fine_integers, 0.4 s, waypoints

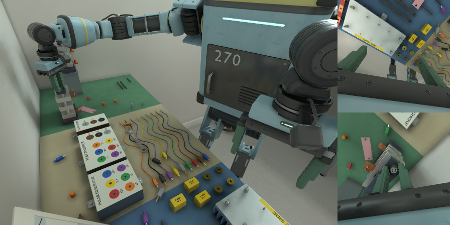R 456 -600 182, 0 0 -100, 85 52 0, 21. L 393 180 268, 0 0 -100, 0 -100 0, 110. Base. Camera 691 167 529, -65 -50 -56, -63 77 4
45615,-60011,18228,15334,27381,35,2092,39296,17964,26782,31414,9,0,11000,0,0,0

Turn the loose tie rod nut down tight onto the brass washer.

45614,-60033,18298,13927,28130,36,0,39305,17969,26779,31414,10,-2,11000,-8,6,0
